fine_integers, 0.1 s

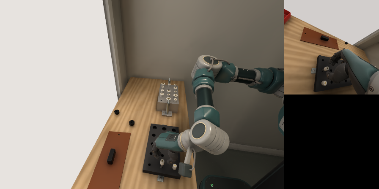R 550 117 949, 0 -1 -100, 89 -45 0, 29, tips 15 25 124, 24 69 125, 7 69 126, -10 40 66, -21 39 59. Base. Camera 583 391 1439, 13 -80 -59, -99 -15 -1
55032,11661,94913,26704,16403,-48,2896,1509,2497,12405,2367,6866,12541,654,6919,12561,-956,4031,6610,-2092,3946,5943,0,0,0

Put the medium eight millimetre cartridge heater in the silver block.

55082,11610,94377,26703,16401,-53,2036,1509,2897,12405,2367,6366,12541,654,6319,12561,-963,3986,6569,-2090,3984,5880,1,1,1
